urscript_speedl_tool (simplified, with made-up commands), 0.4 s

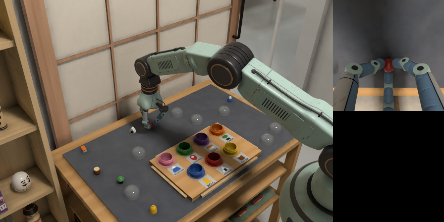R -62 820 1065, 0 100 0, -98 0 -17, 18, tips 0 -16 146, 14 8 147, -15 9 146. Base. Camera 861, 0 58 81, 100 0 0

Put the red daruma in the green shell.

speedl(in_tool([0.065, -0.040, -0.098, 0.00, 0.00, 0.00]), a=5)
rq_move(249)
set_thumb([0.000, 0.000, 0.000])
set_index([0.000, 0.000, 0.000])
set_middle([0.000, 0.000, 0.000])
set_base([0.000, 0.000, 0.000])
